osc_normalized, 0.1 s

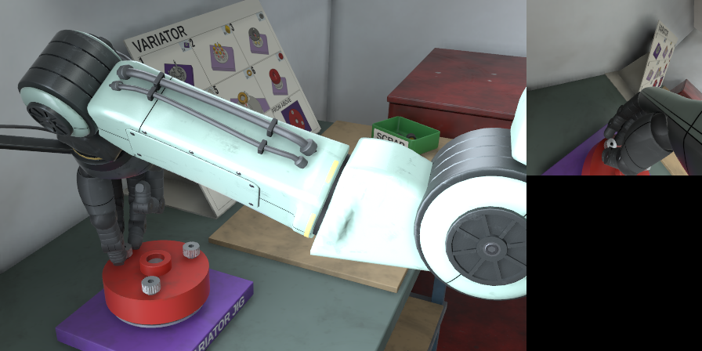R 682 -10 896, 0 0 -100, 42 -91 0, 14, tips 19 40 149, 31 72 150, 8 73 150, -14 51 68. Camera 238 451 1278, 44 -79 -43, -88 -48 0

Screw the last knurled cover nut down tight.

[-0.002, 0.000, -0.001, -0.001, 0.004, 0.223, 0.72, 0.000, -0.012, -0.003, 0.001, 0.016, -0.003, 0.000, 0.012, -0.003, 0.000, 0.000, 0.000]
